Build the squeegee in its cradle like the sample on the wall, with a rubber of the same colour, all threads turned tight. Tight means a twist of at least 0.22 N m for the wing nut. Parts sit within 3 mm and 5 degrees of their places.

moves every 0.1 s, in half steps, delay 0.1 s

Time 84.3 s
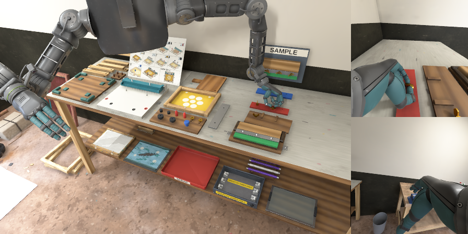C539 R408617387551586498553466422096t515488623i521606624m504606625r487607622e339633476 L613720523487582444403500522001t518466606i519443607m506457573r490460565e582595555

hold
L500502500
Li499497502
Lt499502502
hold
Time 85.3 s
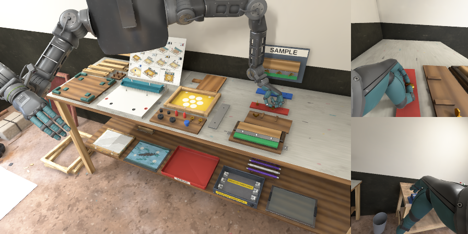C539 R408618387552586498553466422096t515488623i521606624m504606625r487607622e339633476 L613721523487582444403500522002t518465606i518440608m506457575r490460566e582596555

hold
hold
L497500500t498516502i498486500
L497494500t497521502i497480499
L499490499t499516500i498485499
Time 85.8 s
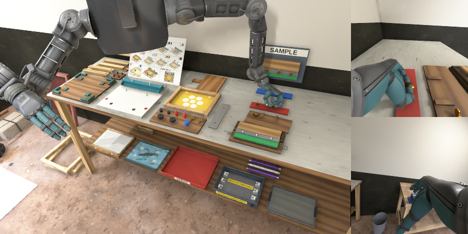C539 R408618387552586498553466422096t515488623i521606624m504606625r487607622e339633476 L613721523487582444403500522007t517469607i518437609m506457575r490460566e582596555

L500488500t500505499i499495499
L500492500t501498499i500502500
L500494500t501497499
Li500502500
hold
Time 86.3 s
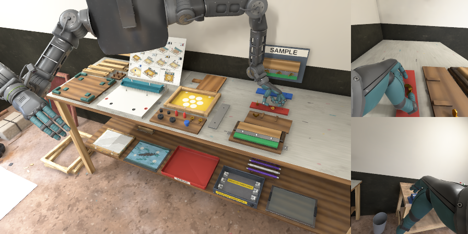C539 R408617387551586498553466422096t515488623i521606624m504606625r487607622e339633476 L613719523487582444402500522027t516482607i516424608m506457575r490460566e583593554

Lt500499500
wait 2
L500506506500488500500
L499512510500478500500
L496518507500480500500
L497520503500490500500
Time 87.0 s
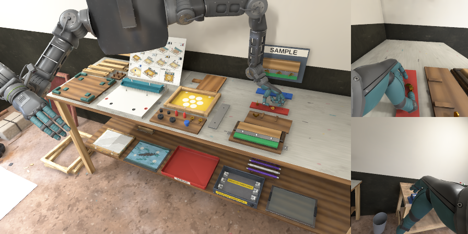C539 R408617387551586498553466422096t515488623i521606624m504606625r487607622e339633476 L613720524491582443401500515025t516481607i516425608m506457575r490460566e583594554

L500514500500496500500
L501506501
hold
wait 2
Lt501496500i501505500
hold
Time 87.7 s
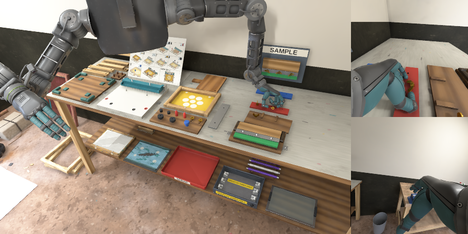C539 R408617387551586498553466422096t515488623i521606624m504606625r487607622e339633476 L613722524494582443401500510025t516481607i516425608m506457575r490460566e582597556

Li501505500
Lt500498500i500505500
Li500505500
Lt500497500i500505500
Lt500501500i500501500
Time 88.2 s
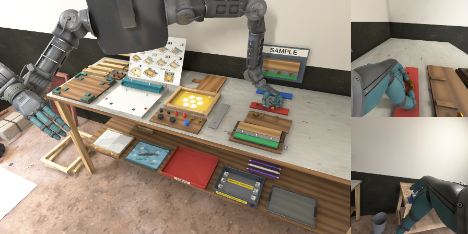C539 R408617387551586498553466422096t515488623i521606624m504606625r487607622e339633476 L613722524494582443401500510017t517477607i517433608m506457575r490460566e582597556

Lt500498499i501502499m500500499r500500499
Lt500496498i501504497m500500497r500500497
Lt500497499i501504498
Lt500496499i501506498m500500497r500500497
Lm500500497r500500497
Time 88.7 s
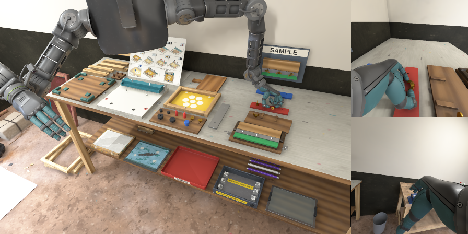C539 R408617387551586498553466422096t515488623i521606624m504606625r487607622e339633476 L613722524494582443401500510017t517476607i518432608m506457572r490460563e582597556

Lt500496498m501500497
Lm501500497r500500497
hold
Lm500500497r500499497
L500498500
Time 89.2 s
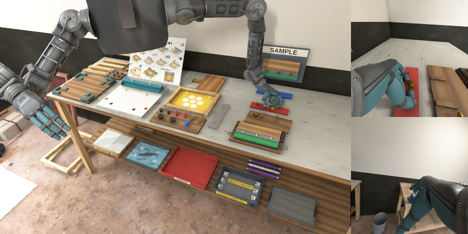C539 R408617387551586498553466422096t515488623i521606624m504606625r487607622e339633476 L613722524494582443401500510016t517476607i518432608m507457568r490460559e582597556

Lm500500497r500499498
L500496500
L500490500m500499498r500499498
L500464500
L501442499499498501500
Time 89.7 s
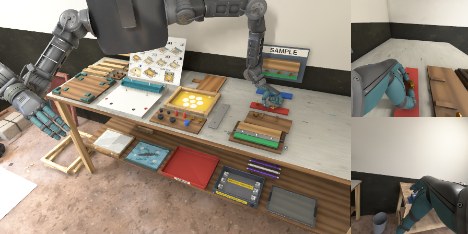C539 R408617387551586498553466422096t515488623i521606624m504606625r487607622e339633476 L613721524494582443401500510017t517476607i518432608m507456564r490458556e582596555

L506450494490490504500m500499499r500499500
L509472489480478511500
L510486485467464518500
L517484480459454521500
L521484482453450524500
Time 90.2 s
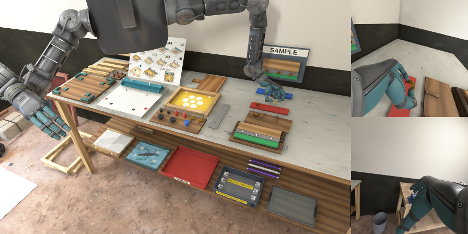C539 R408618387551586498553466422096t515488623i521606624m504606625r487607622e339633476 L615711521499571430401492492017t517476607i518432608m507455563r490457556e583588551

L521482485452450525500
L520482486450452524500
L520484489450452524500
L520484492449452522500
L521484496449454522500
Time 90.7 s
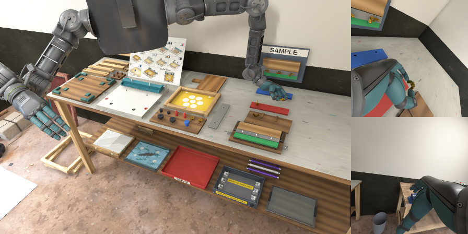C539 R408617387551586498553466422096t515488623i521606624m504606625r487607622e339633476 L621705517523538410416461462017t517476607i518432608m507455563r490457556e583591553

L518486499449454522500
L518488502449456522500
L516490504446456522500
L514490506445456521500
L511492509445456521500
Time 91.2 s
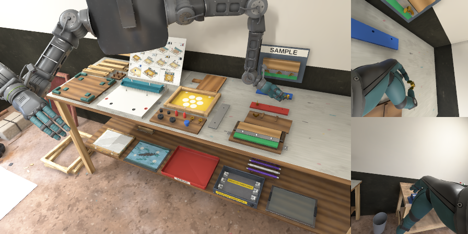C539 R408617387551586498553466422096t515488623i521606624m504606625r487607622e339633476 L627701517554504416443429459017t517476607i518432608m507455563r490457556e583594554

L510494510443458519500
L508498511443458519500
L507500510445458518500
L503502511443458517500
L501502513442460515500
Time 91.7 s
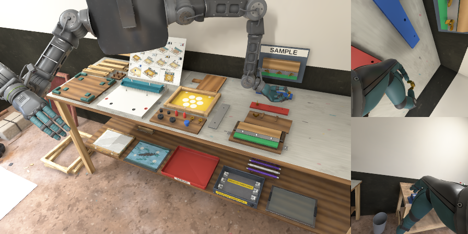C539 R408617387551586498553466422096t515488623i521606624m504606625r487607622e339633476 L630699521582481446468407484017t517476607i518432608m507455563r490457556e582598555

L498504513442460515500
L497506511442460515500
L494510511440460514500
L491512511439460512500
L489512508439460512500
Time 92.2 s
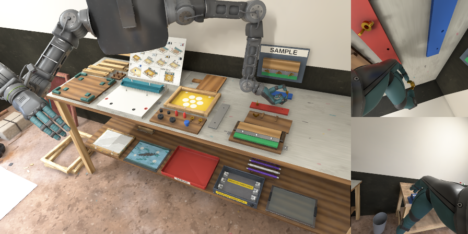C539 R408617387551586498553466422096t515488623i521606624m504606625r487607622e339633476 L630700526596475491478406525017t517476607i518432608m507455563r490457556e582601555

L486514508439462509500
L484514504439462509500
L482516504439462507500
L480516500439460507500
L479518498438460505500
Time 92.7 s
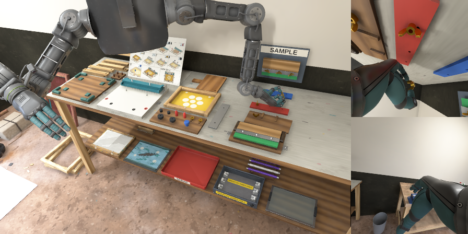C539 R408617387551586498553466422096t515488623i521606624m504606625r487607622e339633476 L626704529593489534469428562017t518476607i518432608m507455563r490457556e581605556

L479518496438462505500
L477518494438462502500
L475516491439462501500
L475516488439460498500
L475516486439460498500
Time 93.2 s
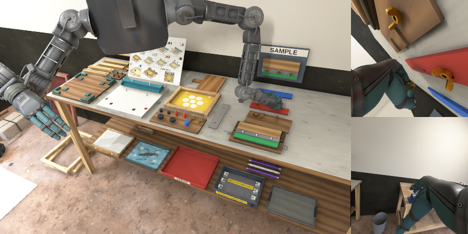C539 R408617387551586498553466422096t515488623i521606624m504606625r487607622e339633476 L619710529577518562446466577017t518476607i518432608m507455563r490457556e580609556

L475516486441462497500
L477512486449468497500
L483510489463476497500
L492512491479486498500
L497518497
